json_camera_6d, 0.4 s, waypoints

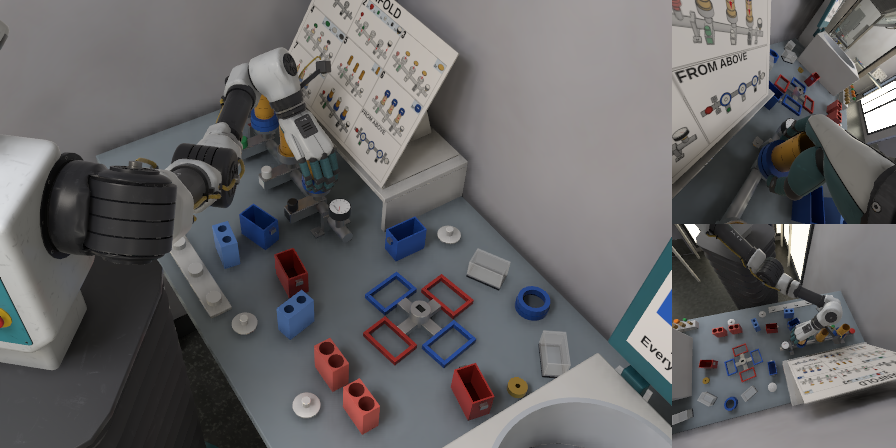R -37 -100 1538, 0 67 74, 62 58 -53, 53, tips 16 13 124, 21 81 126, 4 80 125, -12 75 122, -27 77 109. Base. Camera 1186, 0 -67 -74
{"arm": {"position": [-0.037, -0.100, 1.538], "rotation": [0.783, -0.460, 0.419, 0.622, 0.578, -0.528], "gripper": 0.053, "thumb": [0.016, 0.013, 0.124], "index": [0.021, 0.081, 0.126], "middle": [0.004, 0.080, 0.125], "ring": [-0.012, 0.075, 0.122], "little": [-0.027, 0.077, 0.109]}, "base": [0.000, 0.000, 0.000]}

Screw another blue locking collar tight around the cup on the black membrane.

{"arm": {"position": [-0.038, -0.101, 1.536], "rotation": [0.848, -0.391, 0.358, 0.531, 0.627, -0.570], "gripper": 0.038, "thumb": [0.016, 0.031, 0.122], "index": [0.021, 0.069, 0.124], "middle": [0.004, 0.072, 0.123], "ring": [-0.012, 0.075, 0.122], "little": [-0.027, 0.077, 0.109]}, "base": [0.000, 0.000, 0.000]}
